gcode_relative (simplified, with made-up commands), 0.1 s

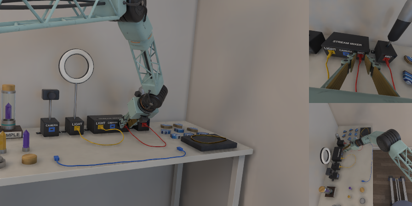R 806 867 56, 1 82 -58, 100 -1 0, 37. Base. Camera 122 -573 447, 50 85 -17, 87 -49 8

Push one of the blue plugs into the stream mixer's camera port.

G91 G1 X-0.3 Y-1.2 Z1.5
